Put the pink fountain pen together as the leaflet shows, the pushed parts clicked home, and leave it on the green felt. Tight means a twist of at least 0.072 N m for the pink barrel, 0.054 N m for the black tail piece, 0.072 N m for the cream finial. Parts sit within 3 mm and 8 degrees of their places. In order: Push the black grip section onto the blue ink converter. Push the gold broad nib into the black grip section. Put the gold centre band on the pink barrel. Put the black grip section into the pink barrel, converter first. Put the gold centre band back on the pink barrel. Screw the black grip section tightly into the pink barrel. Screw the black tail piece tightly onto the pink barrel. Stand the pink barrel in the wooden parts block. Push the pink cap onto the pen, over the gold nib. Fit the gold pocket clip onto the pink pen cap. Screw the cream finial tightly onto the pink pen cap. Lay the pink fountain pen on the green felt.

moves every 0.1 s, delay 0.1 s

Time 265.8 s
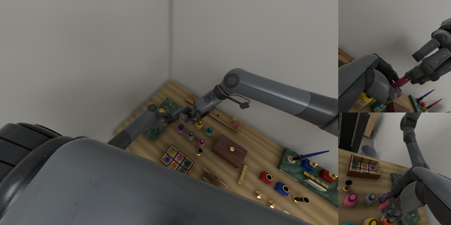C560 R537637321501600500404501473000t517538623i524551623m506559625r487541563e612564265 L537649324586501450450502414008t516466623i525442624m506441624r486457556e430621261 E520560

R500500501500508500500r500500497
R500500500500508500500i500499499
R500500499500509500500r500501497
R500500499500509500500
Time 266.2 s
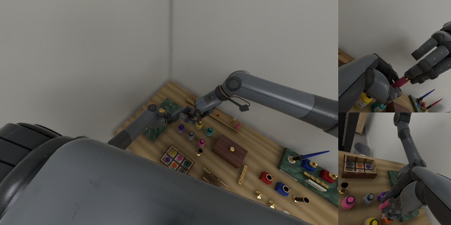C560 R537637321501600499401501483000t517538623i524551624m506559625r487541559e614564263 L537649324586501450450502414008t516466623i525441624m506441624r486457556e431621261 E520560

R500500500500508500500
R500500501500505500500
Rm500491496r500501499
R500500500
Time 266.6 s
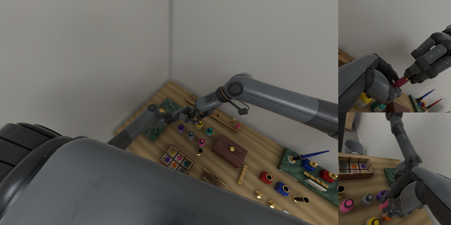C560 R537637321501600499400501494000t517538623i524551623m506559625r487542557e615563261 L537649324586501450450502414008t516466623i525441624m506441624r486457556e431621261 E520560

hold
R500500500500501500500
R500500500500507500500
R500500499501513500500
R500500499501516499500
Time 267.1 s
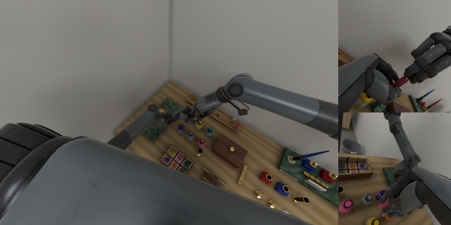C560 R537637321500600499400500499000t517538623i524551623m506559625r486542556e616563260 L537649324586501450450502414008t516466623i525441624m506441624r486457556e431621261 E520560

R500500499500515500500
R500500500500509500500 Lt504482494i499511496m500508496
R500501500
R500501500500501500500m500490496
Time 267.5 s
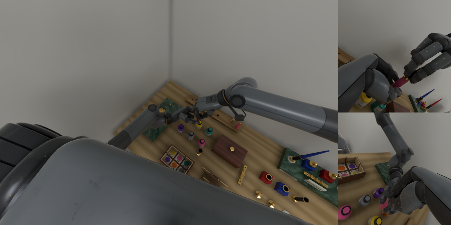C560 R537637321501600500402501519000t517538623i524551623m506559625r486542556e618562257 L537649324586501450450502414008t516466623i525441624m506441624r486457556e431621261 E520560

Rt502511496m500489495
Rt502513496
R501500500500501500500t502514495i500498499
R500500500500507500500m500488494
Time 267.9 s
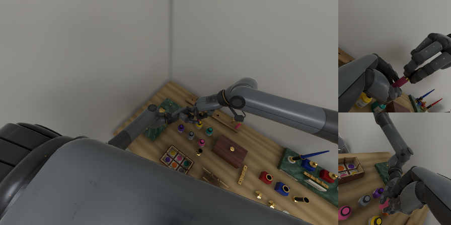C560 R537637320500600500402500519000t516538623i524551623m506559625r486542556e618563256 L537649324586501450450502414008t517466623i525441624m506441624r486457556e431621261 E520560

R500501500500513499500
R500501499500515499500e504498493
R500500499500515500500
R500500499500510500500
